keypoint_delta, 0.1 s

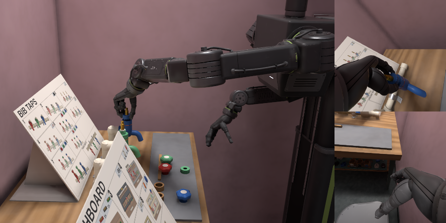R 231 595 1328, 8 84 -53, -88 31 36, 81, tips 13 -10 103, 18 89 104, 3 90 105, -11 90 102, -24 88 86. L -134 431 1182, 1 100 -1, 84 -2 -55, 24, tips 12 -19 104, 20 -55 106, 4 -55 105, -8 -34 50, -17 -33 45. Camera 570, 1 33 94, 100 -3 0

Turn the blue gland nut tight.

R501500500499500500499499500 L502500499473500500521499504t502482495i498513496m500509496r500500499l500499499
